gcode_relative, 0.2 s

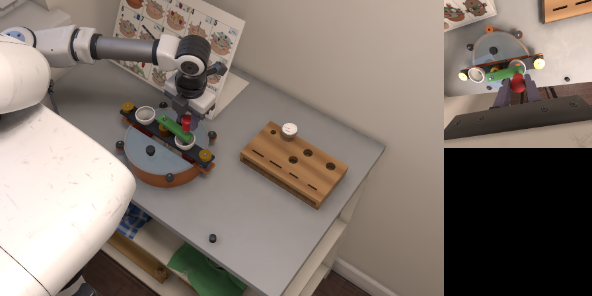R 600 35 1019, -1 12 -99, 0 -99 -12, 28. Base. Camera 10 -496 1949, 49 36 -80, 59 -80 1

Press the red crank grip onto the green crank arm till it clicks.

G91 G1 X0.2 Y1.1 Z-3.2 A0.1 B0.0 C-0.3 S0.4
